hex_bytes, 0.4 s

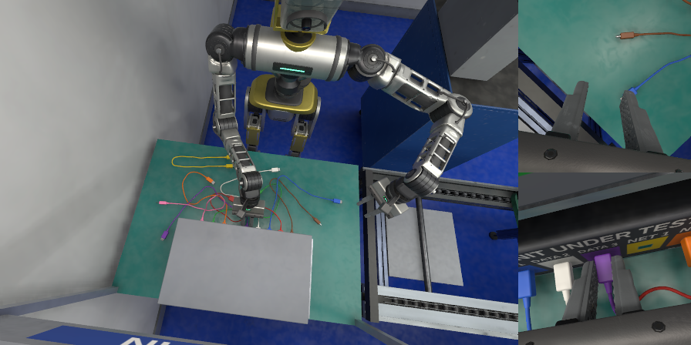R -11 919 122, -7 78 -62, -99 0 12, 16. L 385 781 168, -31 94 -15, -45 0 89, 34. Base. Camera 971, 4 94 35, 100 -4 0

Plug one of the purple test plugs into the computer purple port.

7F97F7800804808802C1F800800800800800800B13800800800
